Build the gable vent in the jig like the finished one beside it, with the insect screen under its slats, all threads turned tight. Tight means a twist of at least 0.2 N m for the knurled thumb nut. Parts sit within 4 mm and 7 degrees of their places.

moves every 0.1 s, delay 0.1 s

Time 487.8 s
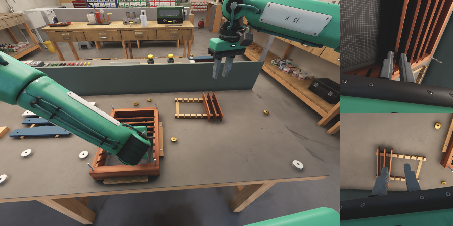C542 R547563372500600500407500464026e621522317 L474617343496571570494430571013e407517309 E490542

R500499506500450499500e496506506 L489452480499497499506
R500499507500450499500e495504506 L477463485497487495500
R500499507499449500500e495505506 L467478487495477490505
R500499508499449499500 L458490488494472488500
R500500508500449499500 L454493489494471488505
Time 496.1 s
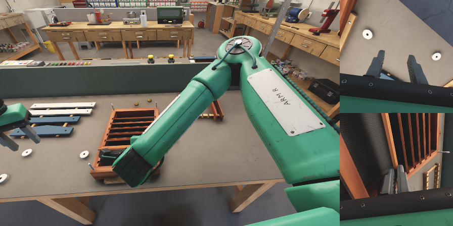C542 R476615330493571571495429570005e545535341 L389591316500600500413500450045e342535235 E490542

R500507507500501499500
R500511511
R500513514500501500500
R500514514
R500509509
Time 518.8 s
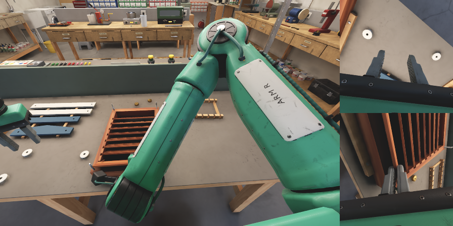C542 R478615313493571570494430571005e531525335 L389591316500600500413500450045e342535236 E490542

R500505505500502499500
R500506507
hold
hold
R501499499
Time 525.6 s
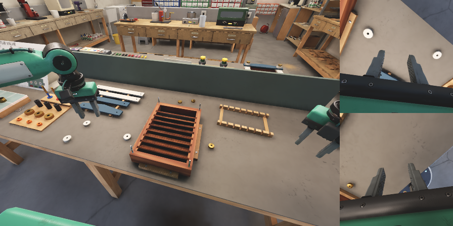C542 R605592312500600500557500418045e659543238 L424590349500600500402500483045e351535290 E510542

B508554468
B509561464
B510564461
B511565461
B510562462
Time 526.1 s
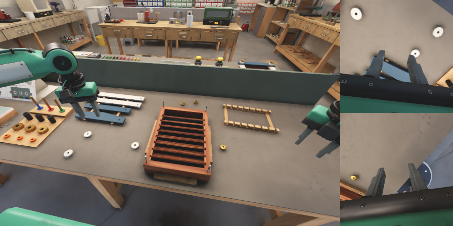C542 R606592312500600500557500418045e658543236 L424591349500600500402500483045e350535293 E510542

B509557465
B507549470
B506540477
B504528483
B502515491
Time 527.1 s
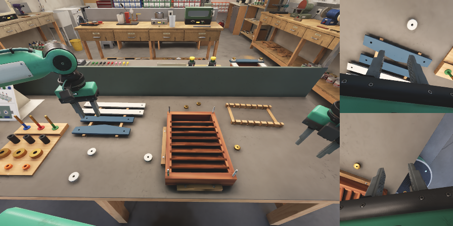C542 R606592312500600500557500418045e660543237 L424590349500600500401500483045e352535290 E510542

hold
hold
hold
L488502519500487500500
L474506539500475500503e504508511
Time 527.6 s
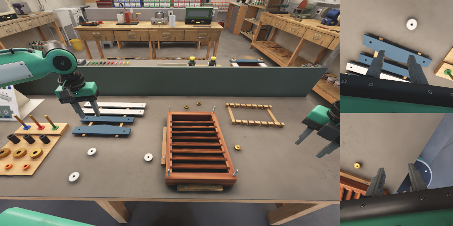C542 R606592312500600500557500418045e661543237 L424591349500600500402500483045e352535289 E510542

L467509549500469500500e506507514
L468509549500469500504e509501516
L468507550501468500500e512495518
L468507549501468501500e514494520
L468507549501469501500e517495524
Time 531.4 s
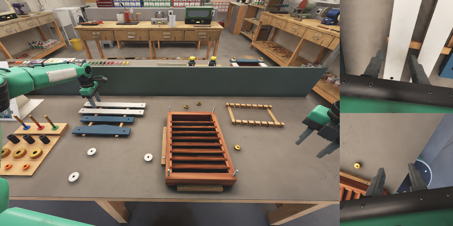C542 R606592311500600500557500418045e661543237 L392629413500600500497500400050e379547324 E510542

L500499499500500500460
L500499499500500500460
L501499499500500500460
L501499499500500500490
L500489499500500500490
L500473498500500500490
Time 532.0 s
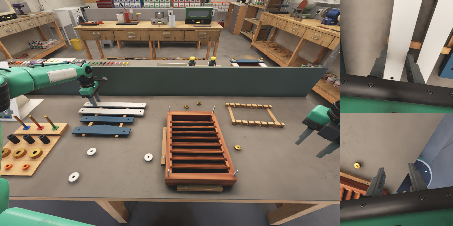C542 R606592311500600500557500418045e661543237 L392629413500600500497500400037e379547324 E510542

L505457497500501500500
L513447494500504499500e499477495
L528448490500508499500e501474495
L544456486500511500500e504476497
L552469484500514500500e507483501
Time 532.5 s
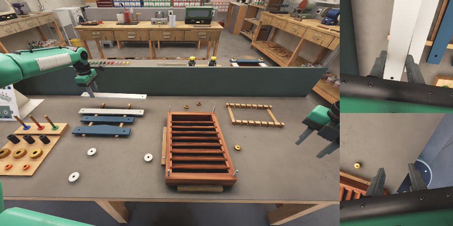C542 R606592311500600500557500418045e661543237 L398609412501600501491501400037e378538321 E510542

L553481485500516500500e509489504
L553492484499518499500e511493506
L557497483500519499500e514494509
L560499483500519499500e517495510
L562498482500518500500e521496513
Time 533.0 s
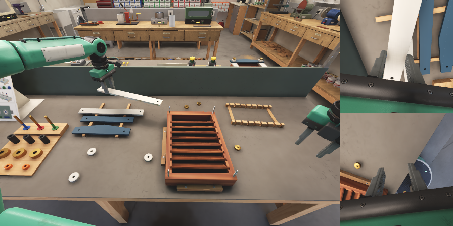C542 R606592312500600500557500418045e661543237 L426600404501600500462501407037e382531322 E510542

L562499482500518500500e524497515
L561499482500519499500e526496515
L561499482500519499500e530496516
L562499482500519499500e533497516
L562499482500518500500e536498516
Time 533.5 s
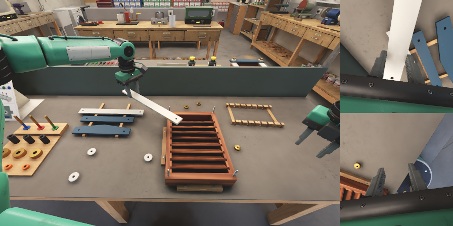C542 R606592311500600500557500418045e661543237 L458600395501600501434501425037e394528329 E510542

L562499482500518500500e538499516
L561499482500519499500e540499515
L561499482500519499500e542500514
L561499482500519499500e545502513
L562498482500519499500e547503511
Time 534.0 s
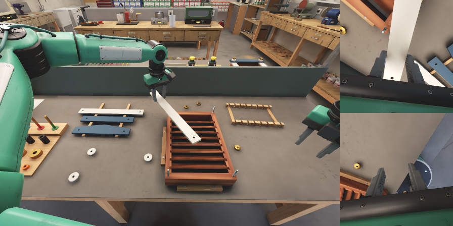C542 R606592311500600500557500418045e660543237 L491600387501600500412501452037e413527336 E510542

L559499482500519499500e547505509
L555499484501518500500e546505507
L556499484501518500500e549506505
L562498482500519499500e555509503
L563502481500516499500e557511500
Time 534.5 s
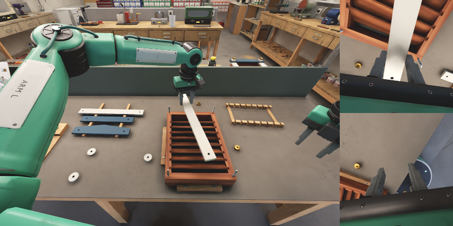C542 R606592311500600500557500418045e660543237 L522600378501600500401501484037e437528340 E510542

L555506484500510499500e551510497
L538507489500505499500
L515503494
L501499498
hold
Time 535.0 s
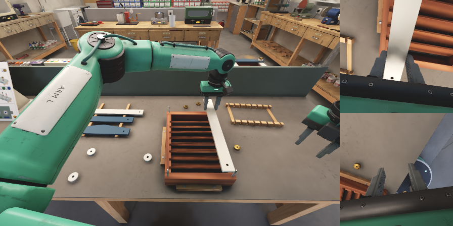C542 R605592311500600500557500418045e660543237 L545602372502600499400502501037e457532340 E510542

L498499499500500500500
hold
hold
hold
L498500499
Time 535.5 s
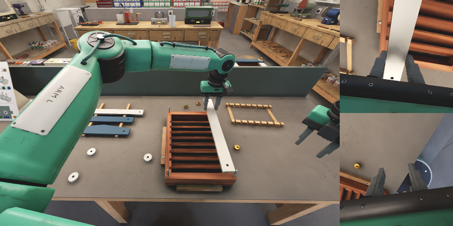C542 R606592311500600500557500418045e660543237 L545602372502600499400502501037e458532340 E510542

hold
hold
hold
L510500498499500500500
L521502497
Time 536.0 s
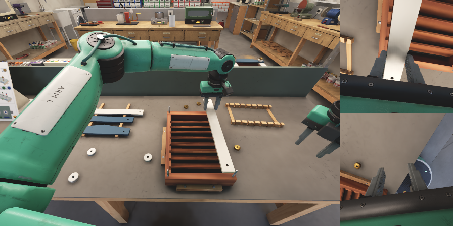C542 R606592311500600500557500418045e660543237 L546602372502600499400502501037e458532340 E510542

L522506496498499500500
L516507497498499500500
L507505498
L501503499
hold
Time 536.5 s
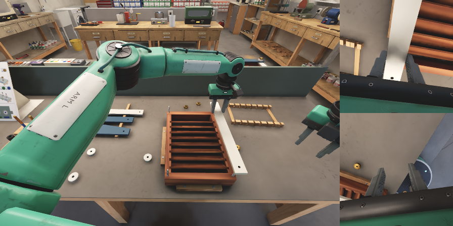C542 R605592311500600500557500418045e660543237 L554606371502600497400502500037e467536338 E510542

hold
hold
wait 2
L498498499
hold
L498498499
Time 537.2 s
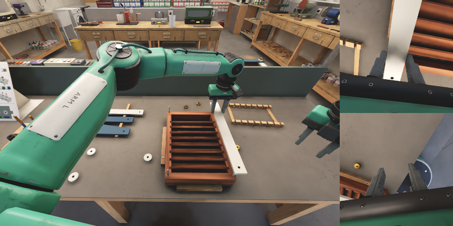C542 R605592311500600500557500418045e660543237 L554606371502600497400502500037e467537339 E510542

hold
hold
L499501499
L499503499
L499504499
L499503499
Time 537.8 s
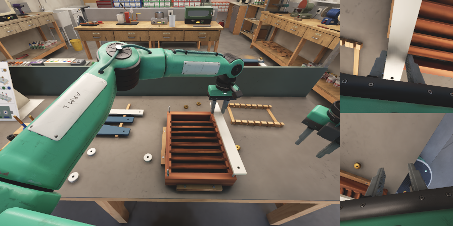C542 R605592311500600500557500418045e660543237 L554607371502600497400502500037e467538339 E510542

L499503499499499499500e502501499
L499504499e503501499
L499503499e504504500
L498502499501500501500
L498501499
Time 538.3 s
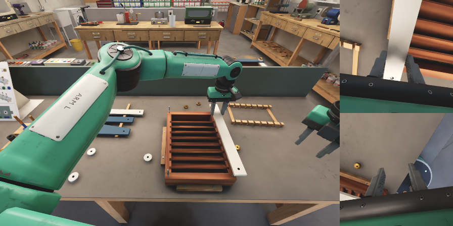C542 R605592311500600500557500418045e660543237 L554609371503600496400502499037e467538339 E510542

L498501499501501500500
L498502499
L498501499501501500500
L498501499
L499501499501500500500
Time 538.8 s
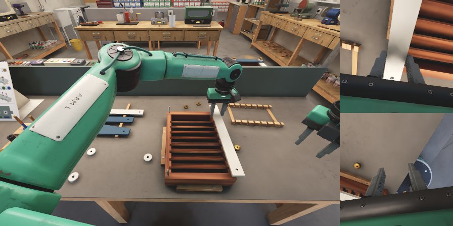C542 R605592311500600500557500418045e660543237 L554610371502600497400502500037e467538339 E510542

L499503499
L499503499501500500500
L499502499
hold
hold
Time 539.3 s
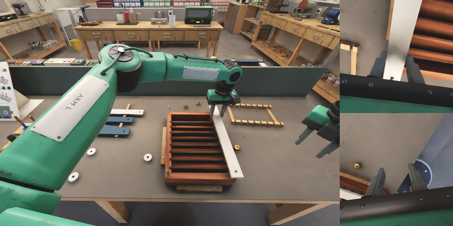C542 R605592311500600500557500418045e660543237 L554612371502600499400502500037e467539339 E510542

hold
L499506499
L499512499
L499514499
L498511499501500499514
L498506499
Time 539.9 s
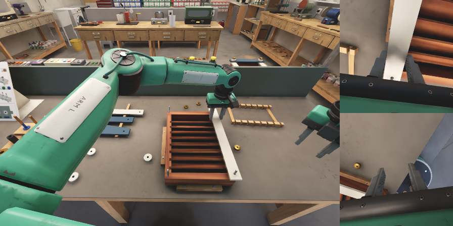C542 R605592311500600500557500418045e660543237 L554617371502600499400502500037e467541339 E510542

L498501499500500500500
hold
L500496499
L499482499e502491498
L496466499500499500500e498482497
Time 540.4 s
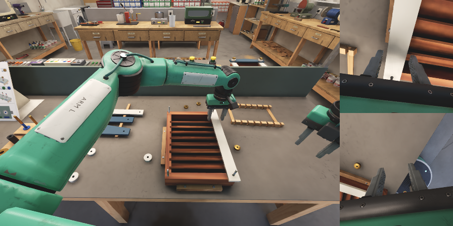C542 R605592311500600500557500418045e660543237 L554617371502600499400502500051e467542339 E510542

L483462501500496500500e485477499
L468469503500492500500
L451482507500488500500
L440493508500485500500e447489505
L434498509499483500500e444489502
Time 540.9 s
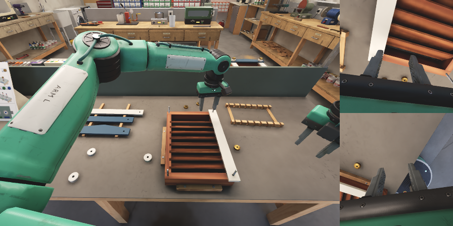C542 R605592312500600500557500418045e660543237 L539603373502600500401502487051e455532340 E510542

L434498509499483500500e445491499
L434498508499483500500e445495497
L435499508500483501500e448497494
L434499509500483501500e448498491
L434499509499484501500e451499489
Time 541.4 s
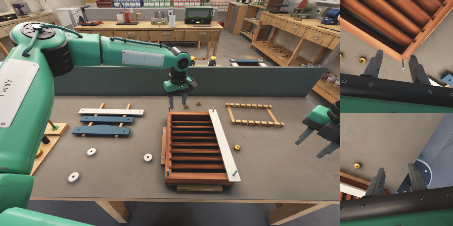C542 R606592311500600500557500418045e660543237 L506603378502600500410502457051e425527339 E510542

L434499508499484500500e452501487
L434498509500483500500e453501484
L435498509500483501500e457502483
L435498508500484501500e459504482
L435499509500484500500e461503480
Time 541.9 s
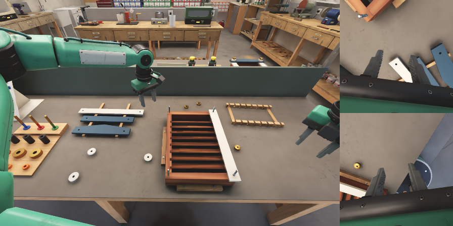C542 R606592311500600500557500418045e661543237 L472602383501600500427501432051e399526331 E510542

L435499509500483500500e464505480
L435499509499483500500e467506480
L435499508499483501500e469506479
L435499508500484501500e472508480
L435498509500484501500e475508481
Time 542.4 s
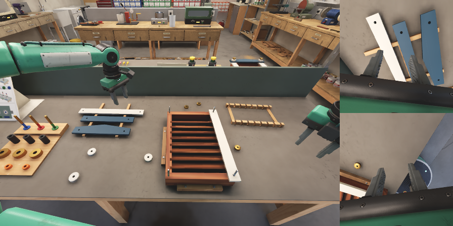C542 R606592312500600500557500418045e661543237 L434602388501600500453501412051e376530317 E510542

L436498509500484500500e476513482
L436498509500483500500e478518484
L435499509500483501500e482516486
L434499509500483501500e486511488
L436498509500484501500e490506490
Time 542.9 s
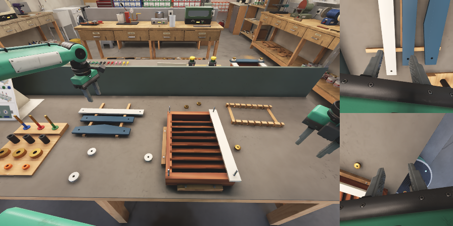C542 R606592312500600500557500418045e661543237 L404602393501600500479500402051e366536309 E510542

L441499508500485501500e494505494
L462498505501490501500e497503497
L486499501
hold
hold
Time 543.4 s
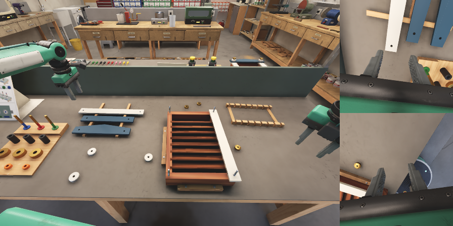C542 R606592312500600500557500418045e661543237 L384602396500600500496500400051e362538305 E510542

hold
hold
L502499499
hold
hold
hold
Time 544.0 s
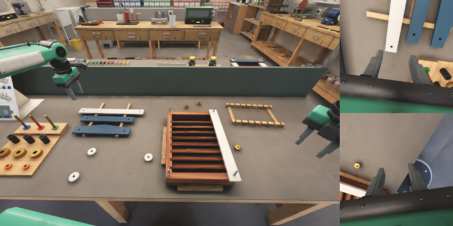C542 R606592312500600500557500418045e661543237 L384602396500600500496500400051e362538305 E510542

L510524503
L520548506499499500500
L520558506e514515520
L514551505e512513516
L506537501e507511509
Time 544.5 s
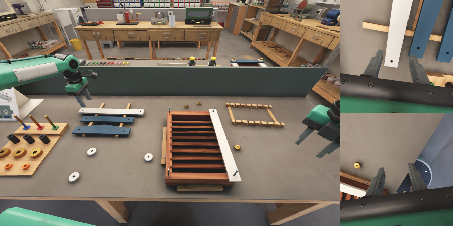C542 R606592312500600500557500418045e661543237 L390618398500600499497499400051e366542311 E510542

L502524499
L500510498
L501503499
hold
hold
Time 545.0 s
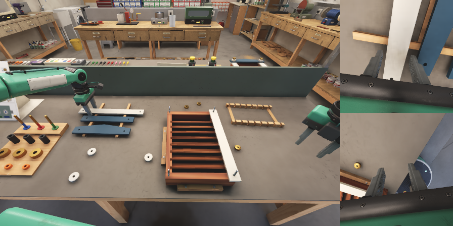C542 R606592312500600500557500418045e661543237 L392630398500600499497499400051e367546313 E510542

L500498499500500499460
L500498499500500499460
L500499499500500500460
L500499499500500500490
L500496499500500500490
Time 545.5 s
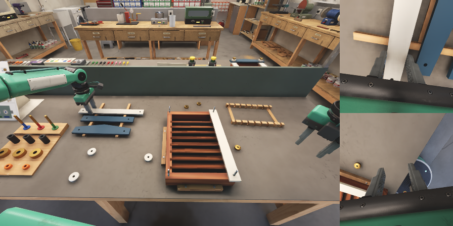C542 R606592312500600500557500418045e661543237 L392630399500600499497499400037e367546313 E510542

L500481499500500500490
L502465498501501500500
L515459494501507500500e499485496
L531464489500515500500e503484500
L548475486499523500500e507487504
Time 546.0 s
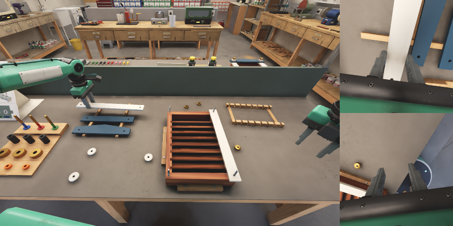C542 R606592312500600500557500418045e661543237 L396617397500600500490500400037e366542311 E510542

L558485483500527500500e510492509
L563490482500530499500e513492511
L563490482500531499500e517492515
L563490481500530499500e520492517
L563490481500530499500e522492518
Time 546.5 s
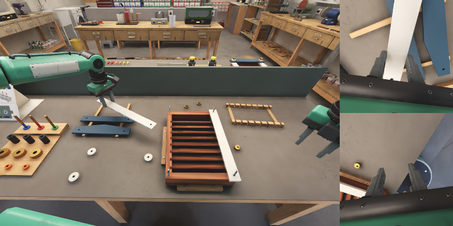C542 R606592312500600500557500418045e661543237 L426610389500600500442500418037e371537315 E510542

L563490481500530499500e526492520
L563490481500531499500e529492521
L563491481500531499500e533493522
L563490482500530499500e535494522
L562490482500530499500e538495522
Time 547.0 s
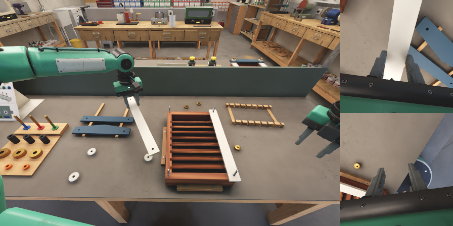C542 R606592312500600500557500418045e661543237 L459605380501600500408501461037e384532324 E510542

L561491482500529499500e540496521
L556497483500522500500e540498519
L547504486500513500500e536500516
L528504491500506499500
L509501496
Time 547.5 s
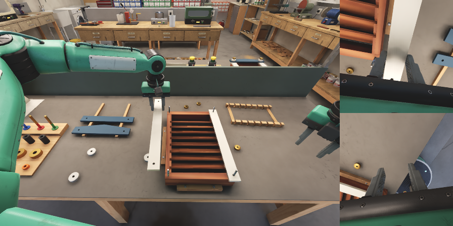C542 R606592311500600500557500418045e660543237 L488604372501600499400501499037e403530334 E510542

hold
hold
hold
hold
hold
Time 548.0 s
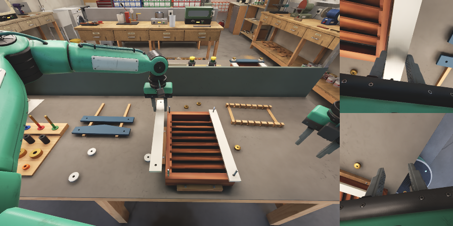C542 R606592311500600500557500418045e660543237 L489604372502600499400502500037e405530335 E510542

L498499500
hold
hold
hold
L512500497499500500500
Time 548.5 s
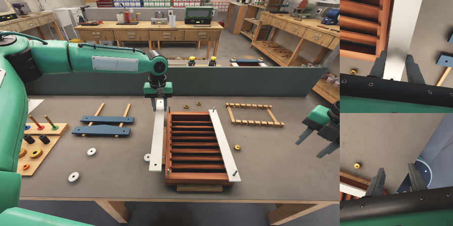C542 R606592311500600500557500418045e660543237 L489604372502600499400502500037e405530335 E510542

L524501496
L526503496498500501500
L520505497
L510505498e513502504
L502503499
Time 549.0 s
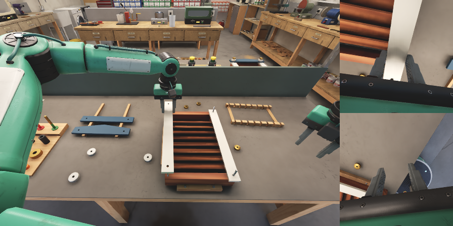C542 R606592311500600500557500418045e660543237 L499606371501600497400501500037e413531338 E510542

hold
L498500499
hold
hold
L499500499499501500500
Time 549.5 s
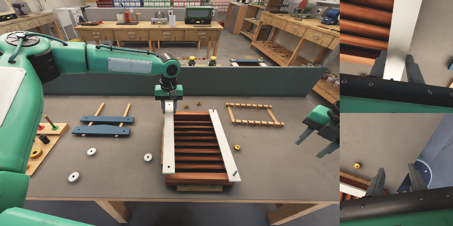C542 R606592311500600500557500418045e660543237 L499607371501600497400501500037e414531338 E510542

L499501498
L499503499
L499504499
L499504499500499500500
L499504499
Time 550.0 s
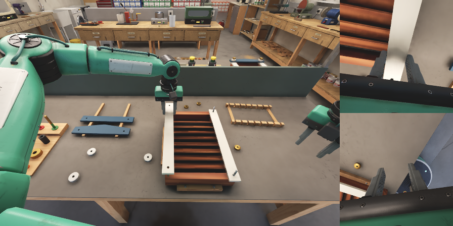C542 R606592311500600500557500418045e660543237 L499608371501600496400501500037e414532338 E510542

L499503499
L499502499
L498502499
L498502499501501499500
hold
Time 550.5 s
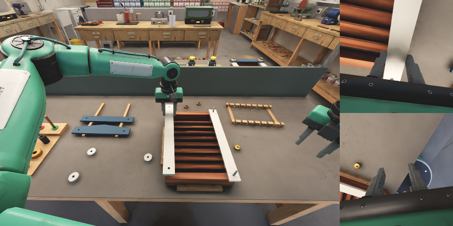C542 R606592311500600500557500418045e660543237 L499610371501600496400501500037e415533339 E510542

L498501499502501500500
L499501499
L499501499
L499503499501500500500
L499504499
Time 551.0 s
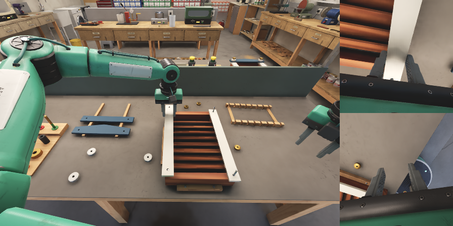C542 R606592311500600500557500418045e660543237 L499611371501600498400501501037e414534339 E510542

L499503499
hold
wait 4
L498499499
hold
hold
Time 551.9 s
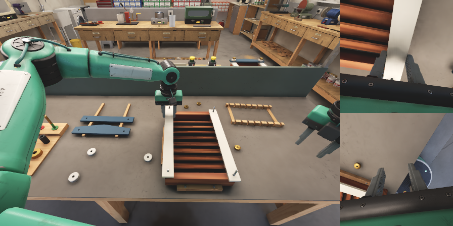C542 R606592311500600500557500418045e660543237 L499613371501600499400501501037e414534339 E510542

hold
L499505499
L499512499e503504502
L499514499
L499512499501500500514
L499507499
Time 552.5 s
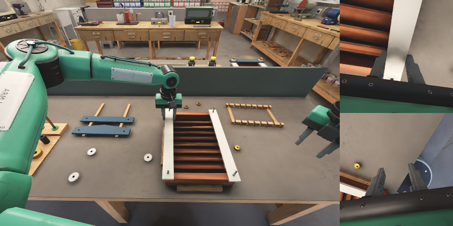C542 R606592311500600500557500418045e660543237 L499618371501600499400501501043e415536339 E510542

hold
hold
L499496499
L499482499
L496466499500499500500
L484462500500493500500e485482491
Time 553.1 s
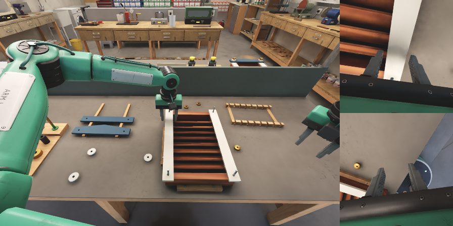C542 R606592311500600500557500418045e660543237 L499616371501600499400501501051e415535339 E510542

L468469501500487500500e474484487
L451481503500480500500e461491483
L439492505499475500500e455498481
L434498506499472500500e452501478
L434499505500472500500e454504476
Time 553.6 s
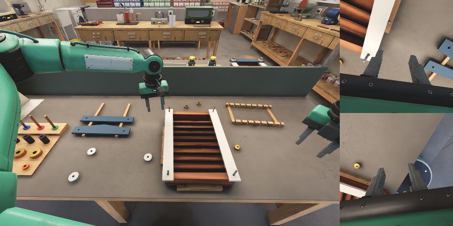C542 R606592312500600500557500418045e660543237 L481603373501600500404501474051e398529332 E510542

L434499504500472500500e457504474
L435498505500473500500e460505473
L435497506500472501500e462507472
L434498505500472501500e466508472
L434499505499472501500e469508472
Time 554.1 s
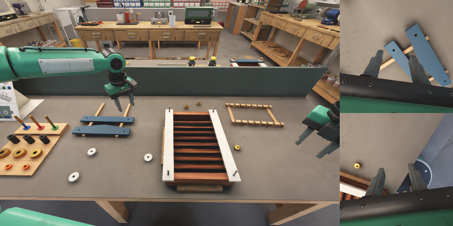C542 R606592312500600500557500418045e661543237 L447603376501600500429501430051e375531317 E510542

L435498505500472500500e472509473
L435498505500473501500e475510474
L435498505500473501500e478509475
L436498505500473501500
L439498505500474501500
